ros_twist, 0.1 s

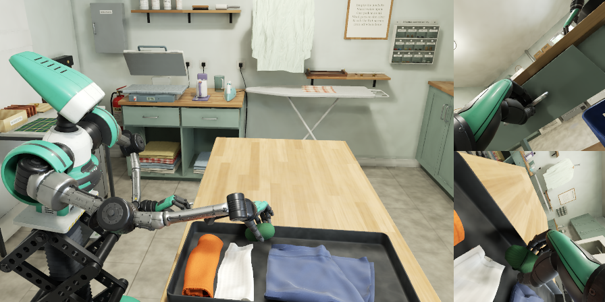R 725 -150 208, 43 18 -89, 1 98 20, 48, tips 15 9 125, 21 72 126, 4 70 126, -13 68 121, -28 90 109. L 420 198 43, 87 1 -49, -49 4 -87, 0, tips 15 -42 123, 21 -53 125, 4 -51 124, -12 -54 122, -28 -53 109. Base. Camera 697 -1182 879, -7 93 -37, 100 8 0

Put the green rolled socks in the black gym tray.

right_twist: {linear: {x: 0.003, y: 0.001, z: -0.039}, angular: {x: -0.02, y: 0.07, z: 0.01}}
right_gripper: {position: 0.033}
right_thumb: {thumb_x: 0.000, thumb_y: 0.000, thumb_z: 0.000}
right_index: {index_x: 0.000, index_y: 0.000, index_z: 0.000}
right_middle: {middle_x: 0.000, middle_y: 0.000, middle_z: 0.000}
right_ring: {ring_x: 0.000, ring_y: 0.000, ring_z: 0.000}
right_little: {little_x: 0.000, little_y: 0.000, little_z: 0.000}
left_twist: {linear: {x: 0.000, y: 0.000, z: 0.000}, angular: {x: 0.00, y: 0.00, z: 0.00}}
left_gripper: {position: 0.000}
left_thumb: {thumb_x: 0.000, thumb_y: 0.000, thumb_z: 0.000}
left_index: {index_x: 0.000, index_y: 0.000, index_z: 0.000}
left_middle: {middle_x: 0.000, middle_y: 0.000, middle_z: 0.000}
left_ring: {ring_x: 0.000, ring_y: 0.000, ring_z: 0.000}
left_little: {little_x: 0.000, little_y: 0.000, little_z: 0.000}
cmd_vel: {linear: {x: 0.000, y: 0.000}, angular: {z: 0.00}}
